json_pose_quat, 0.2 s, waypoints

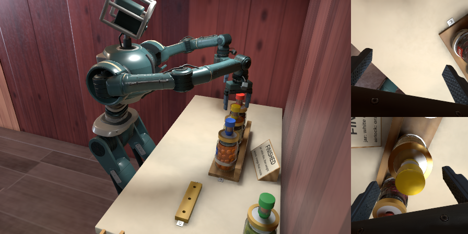R 544 72 255, 0 0 -100, -83 -56 0, 98. L 404 380 279, 0 0 -100, 64 -77 0, 110. Base. Camera 653 -1095 791, -29 83 -47, 94 34 2
{"right": {"position": [0.544, 0.072, 0.255], "rotation": [0.001, -0.884, 0.467, -0.001], "gripper": 0.098}, "left": {"position": [0.404, 0.380, 0.279], "rotation": [0.000, -0.941, -0.339, 0.002], "gripper": 0.110}, "base": [0.000, 0.000, 0.000]}

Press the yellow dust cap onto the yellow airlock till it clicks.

{"right": {"position": [0.539, 0.071, 0.271], "rotation": [0.001, -0.883, 0.470, -0.001], "gripper": 0.110}}
